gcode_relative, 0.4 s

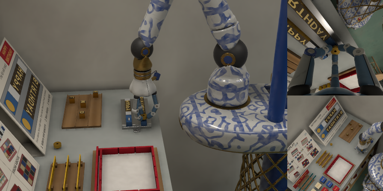R 353 -10 47, 0 0 -100, -37 93 0, 19, tips 0 -17 146, 16 8 146, -15 8 146. Base. Camera 454 1406 851, -6 -89 -46, -100 8 -2

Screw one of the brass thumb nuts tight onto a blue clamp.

G91 G1 X0.7 Y0.5 Z-0.4 A-0.1 B0.0 C-47.6 S3.9
M100 (middle) 1.3 0.5 0.0
